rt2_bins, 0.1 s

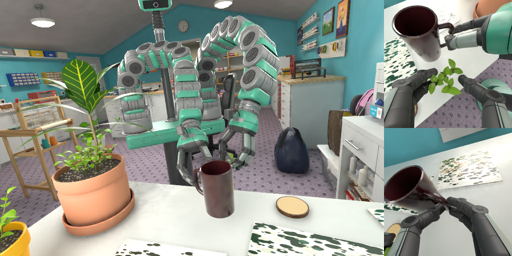R 739 -76 112, 72 -19 -66, -46 -85 -25, 3, tips 0 -13 145, 12 5 146, -12 9 146. L 715 33 129, 16 -53 -83, -96 -28 0, 38, tips 0 28 146, 12 -27 146, -12 -27 147. Camera 1196 -184 380, -94 23 -26, 27 96 -11

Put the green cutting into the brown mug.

0 128 128 128 128 128 128 255 128 128 128 128 128 128 128 128 128 131 125 145 126 127 129 207 128 128 128 128 128 128 128 128 128
